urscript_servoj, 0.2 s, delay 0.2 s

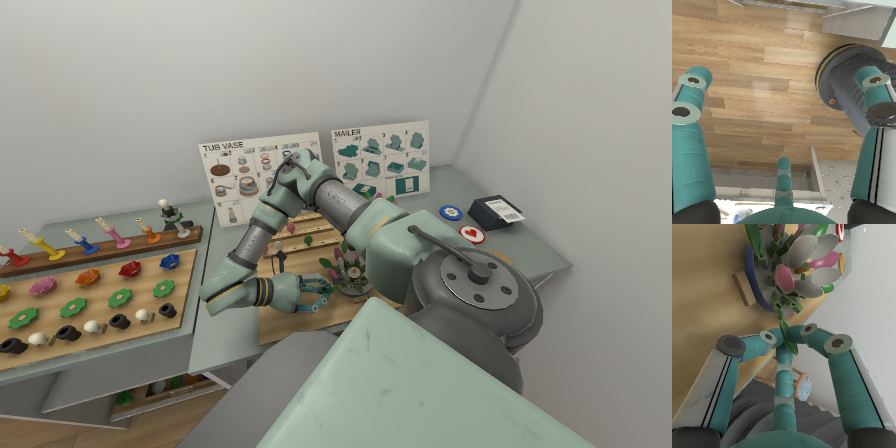R joints 85 23 -122 115 -132 141 29, 283 -268 82, -42 -73 -54, -83 7 55, 2, tips 0 -8 145, 11 6 146, -7 4 145. L joints 115 44 -100 74 -120 127 -104, 554 335 340, 0 0 -100, 0 -100 0, 142, tips 0 82 147, 71 -41 147, -71 -41 147. Torso joints 375. Base. Head -51 45. Camera 78 -62 613, 45 -55 -70, -77 -63 0
servoj([1.4777, 0.4098, -2.1262, 1.9992, -2.3050, 2.4601, 0.5120]) # right
rq_move(251) # right
set_thumb([0.000, -0.008, 0.145]) # right
set_index([0.011, 0.006, 0.146]) # right
set_middle([-0.007, 0.004, 0.145]) # right
servoj([2.0031, 0.7613, -1.7424, 1.2967, -2.0958, 2.2216, -1.8237]) # left
rq_move(0) # left
set_thumb([0.000, 0.082, 0.147]) # left
set_index([0.071, -0.041, 0.147]) # left
set_middle([-0.071, -0.041, 0.147]) # left
set_torso([0.375])
set_base([0.000, 0.000, 0.0000])
set_head([-0.8865, 0.7768])

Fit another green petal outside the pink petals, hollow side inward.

servoj([1.4703, 0.4284, -2.1368, 2.0103, -2.3317, 2.4495, 0.5409]) # right
rq_move(255) # right
set_thumb([0.001, 0.002, 0.140]) # right
set_index([-0.006, -0.006, 0.134]) # right
set_middle([0.006, 0.003, 0.139]) # right
set_base([0.000, 0.000, 0.0003])
